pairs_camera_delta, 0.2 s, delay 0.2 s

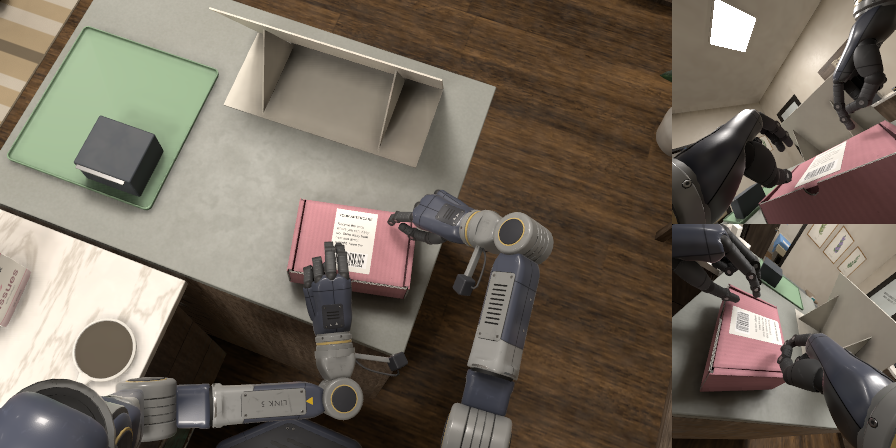R 149 16 1175, -15 24 96, -80 -60 3, 0, tips 33 78 94, 28 98 124, 5 40 64, -10 37 59, -22 38 55. L -3 54 1133, -9 -69 72, 4 72 70, 29, tips 2 -17 125, 24 -61 126, 6 -61 125, -10 -40 66, -21 -40 59. Base. Camera 2096, 0 -34 -94

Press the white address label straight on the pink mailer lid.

R: position x=+60 y=+12 z=-36 rotation rx=+0.1 ry=+0.2 rz=+0.0 thumb thumb_x=+0 thumb_y=+0 thumb_z=+0 index index_x=+1 index_y=+11 index_z=-2 middle middle_x=+0 middle_y=+0 middle_z=+0 ring ring_x=+0 ring_y=+0 ring_z=+0 little little_x=+0 little_y=+0 little_z=+0 | L: position x=-37 y=-11 z=-41 rotation rx=+0.4 ry=-0.1 rz=+0.1 grip=-15 thumb thumb_x=+13 thumb_y=-14 thumb_z=+0 middle middle_x=+0 middle_y=+1 middle_z=+0 ring ring_x=+0 ring_y=+0 ring_z=+0 little little_x=+0 little_y=+0 little_z=+0
